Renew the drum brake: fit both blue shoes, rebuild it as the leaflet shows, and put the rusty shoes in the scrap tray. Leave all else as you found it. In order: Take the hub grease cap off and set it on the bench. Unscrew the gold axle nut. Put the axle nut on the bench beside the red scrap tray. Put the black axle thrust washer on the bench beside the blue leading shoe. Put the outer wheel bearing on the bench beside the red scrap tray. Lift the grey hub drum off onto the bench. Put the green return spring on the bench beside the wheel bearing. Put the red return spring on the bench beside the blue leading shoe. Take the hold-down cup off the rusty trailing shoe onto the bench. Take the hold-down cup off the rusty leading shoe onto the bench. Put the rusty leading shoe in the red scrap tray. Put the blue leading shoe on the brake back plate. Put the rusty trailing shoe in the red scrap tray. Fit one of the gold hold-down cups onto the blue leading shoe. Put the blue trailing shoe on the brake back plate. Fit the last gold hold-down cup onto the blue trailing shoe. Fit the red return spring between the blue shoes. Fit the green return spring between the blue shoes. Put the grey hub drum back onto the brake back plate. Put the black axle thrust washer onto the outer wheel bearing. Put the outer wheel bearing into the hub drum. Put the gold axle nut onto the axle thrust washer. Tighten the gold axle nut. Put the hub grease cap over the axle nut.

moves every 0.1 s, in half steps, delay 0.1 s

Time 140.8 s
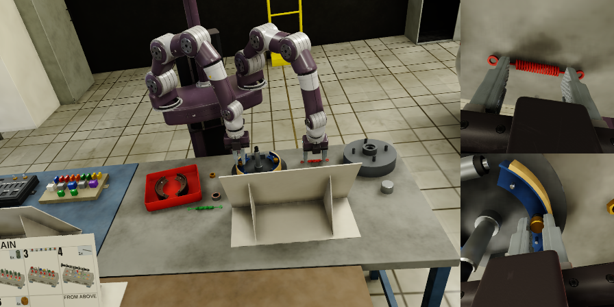C533 R479705546500600500400500506031e456584565 L555723563501597526400499506056e541602568

L498498502500500500460
R498500502 L498498500500500500490
L498498500500500500490
L498498502498500498490
L498498502
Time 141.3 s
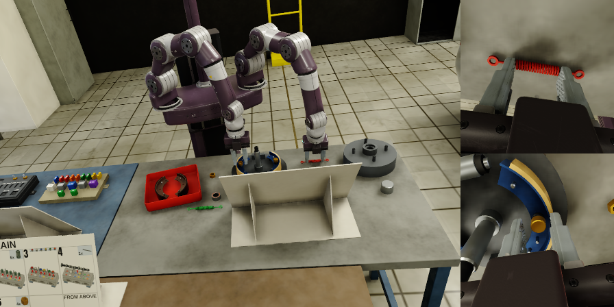C533 R479705547499600500400499506032e456584565 L555723563501597526400499506053e541603567

L498498502500500500500
hold
hold
hold
R496478502 L496482500
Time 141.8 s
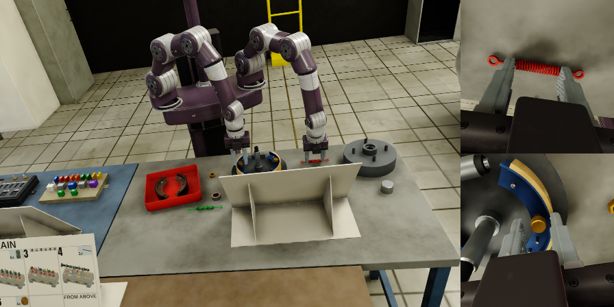C533 R479705547499600500400499506032e456584565 L555723563501597526400500506053e541602568

R496452502 L490462495
R498426504 L474442479
R494414501502500500540 L456432459
R479428494504500500540 L445430448
R460456484506500501539 L442434444
